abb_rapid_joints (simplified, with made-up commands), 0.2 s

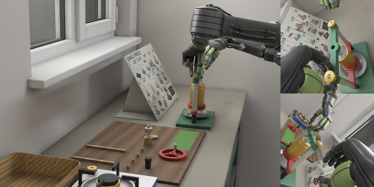R joints 54 31 -32 64 116 -84 -85, 553 -133 207, 11 59 -80, -15 80 58, 30, tips 15 25 124, 21 69 125, 4 70 125, -12 70 122, -28 72 109. L joints 107 53 -109 119 79 -46 29, 456 129 216, 1 0 -100, -73 68 -1, 32, tips 15 -24 124, 24 -70 125, 6 -71 125, -10 -40 66, -22 -39 60. Torso joints 406. Base. Camera -394 1657 588, 57 -78 -25, -80 -60 2
T_ROB_R: MoveAbsJ [53.5,30.8,-32.5,63.6,116.0,-83.6,-84.6], v10, fine, tool0;
T_ROB_R: g_MoveTo 29.9;
T_ROB_R: Set_thumb [15.1,24.5,124.3];
T_ROB_R: Set_index [21.1,69.3,125.2];
T_ROB_R: Set_middle [4.1,69.7,125.2];
T_ROB_R: Set_ring [-12.4,70.1,121.8];
T_ROB_R: Set_little [-27.7,72.0,109.2];
T_ROB_L: MoveAbsJ [107.1,52.9,-109.2,118.9,78.5,-46.2,28.7], v10, fine, tool0;
T_ROB_L: g_MoveTo 31.8;
T_ROB_L: Set_thumb [15.1,-23.6,124.3];
T_ROB_L: Set_index [23.6,-70.3,125.3];
T_ROB_L: Set_middle [6.2,-70.6,125.0];
T_ROB_L: Set_ring [-9.8,-40.3,65.9];
T_ROB_L: Set_little [-21.7,-39.3,59.6];
Set_torso [406.0];
Set_base [0.0,0.0,0.0];

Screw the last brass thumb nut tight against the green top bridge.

T_ROB_R: g_MoveTo 30.4;
T_ROB_R: Set_thumb [15.1,24.7,124.3];
T_ROB_R: Set_index [21.2,70.0,125.0];
T_ROB_R: Set_middle [4.4,69.9,125.0];
T_ROB_R: Set_ring [-12.5,70.0,121.8];
T_ROB_R: Set_little [-27.7,71.9,109.2];
T_ROB_L: MoveAbsJ [107.0,52.6,-109.1,118.9,78.1,-46.4,29.7], v10, fine, tool0;
T_ROB_L: g_MoveTo 28.9;
T_ROB_L: Set_thumb [15.1,-26.6,124.3];
T_ROB_L: Set_index [23.6,-69.3,125.3];
T_ROB_L: Set_middle [6.2,-69.6,125.0];
T_ROB_L: Set_ring [-9.9,-40.4,65.8];
T_ROB_L: Set_little [-20.7,-39.3,58.6];
Set_base [-0.1,0.0,0.0];
